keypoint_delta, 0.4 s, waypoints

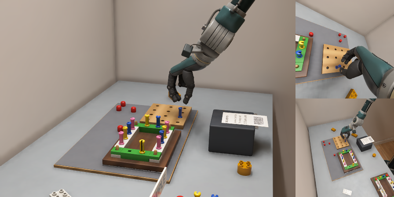R 99 362 1049, 0 100 0, -71 0 71, 18, tips 15 30 124, 23 64 125, 6 63 125, -10 40 66, -22 39 60. Base. Camera 443, 0 33 95, 100 0 0

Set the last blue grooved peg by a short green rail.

R499532497503501499497501506r500500500l500500500 B500500500
